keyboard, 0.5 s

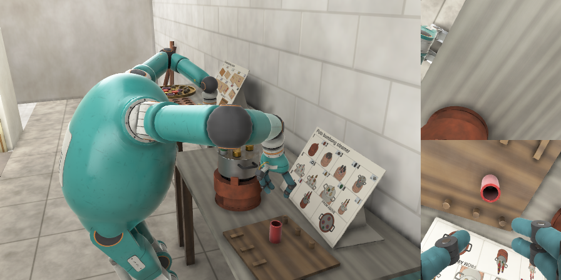R 200 567 996, 16 97 19, -74 -1 67, 42, tips 0 -30 146, 12 29 147, -12 29 147. L -11 579 1503, 0 100 2, 67 -1 74, 126, tips 0 95 132, 12 -93 134, -12 -93 134. Base. Camera 769, -1 37 93, 100 2 0

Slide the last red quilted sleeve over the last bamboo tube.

R> f84 e1
